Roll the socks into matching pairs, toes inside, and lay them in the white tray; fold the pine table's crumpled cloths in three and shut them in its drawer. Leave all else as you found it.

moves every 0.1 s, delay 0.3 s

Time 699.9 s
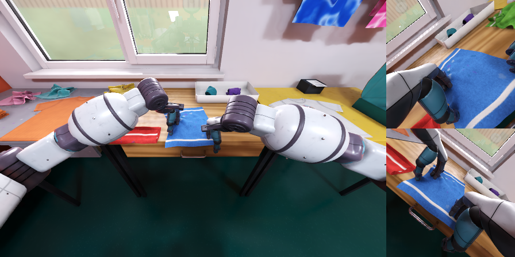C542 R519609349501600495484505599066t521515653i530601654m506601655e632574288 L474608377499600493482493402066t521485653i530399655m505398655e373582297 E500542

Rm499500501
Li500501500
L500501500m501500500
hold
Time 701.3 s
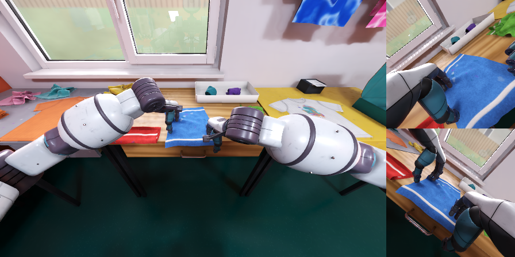C542 R519606348497599516484483597066t521515653i530601654m506601654e636577282 L474602372501600509482509402066t521485653i530399654m505398655e368583292 E500542

R497499496515500502500e505510488 L501501470516501497500
R498500496515500503500 L502503469516501497500
R497500495514500503500 L503504468516500498500
R497500495514500502500 L503506469516500498500
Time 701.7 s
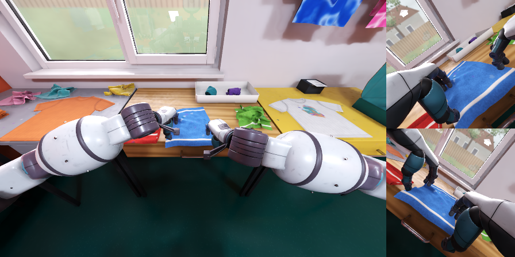C542 R518605347494593537485463592066t521515653i530601654m506601654e638580277 L474601361506594533483534407066t521485653i530399654m505398655e359587281 E500542

R497500494514500502500 L503507472516500498500e491517471
R499502495515500502500 L502510479516500497500e493516472
R500506497515500503500 L501513487516500497500
R500516500514500502500e502518482 L500521494514500498500
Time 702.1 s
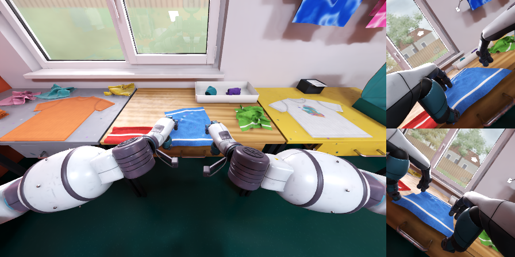C542 R516605346491585553486447584066t521515653i530601654m506601654e639585273 L475602350509585552484552416066t521485653i530399654m505398655e356592272 E500542

R501525502513500502500e500518482 L499527499513500498500
R501527503511500502500e500517484 L499527502511500499500
R501524502508500501500e499513488 L500523503508500499500
R500514501 L500513502
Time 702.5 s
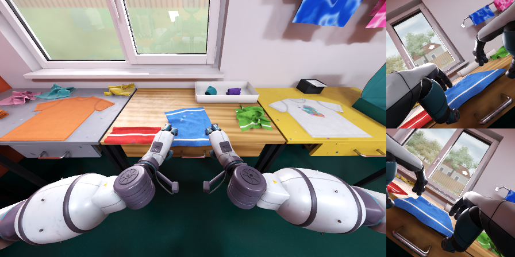C542 R516609346488570570489429569066t521515653i530601654m506601654e640593264 L476609346513570570487571431066t521485653i530399654m505398655e353601257 E500542

hold
hold
R501500500500500500500
hold
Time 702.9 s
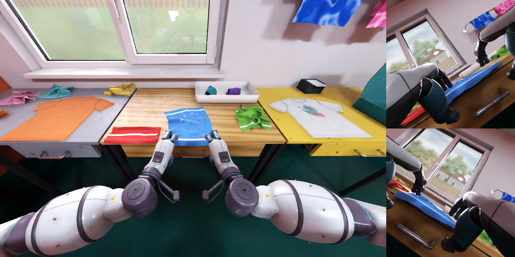C542 R516615347488565575489424564066t521515653i530601654m506601654e639597261 L476614347514565575488576436066t521485653i530399654m505398655e354605253 E500542

hold
R500501507 L500501507
R500502513 L500502513
R500503516 L500503516
R500502515 L500502516
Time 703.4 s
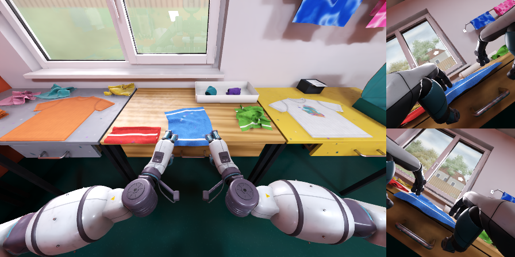C542 R516615347488565575490424564066t521515653i530601654m506601654e640597260 L476614347514565575488576436066t521485653i530399654m505398655e354605253 E500542

R500502515 L499502515
R500502514e497498506 L499502513e501498506
R500502509 L500502508e500497505
Le500498502
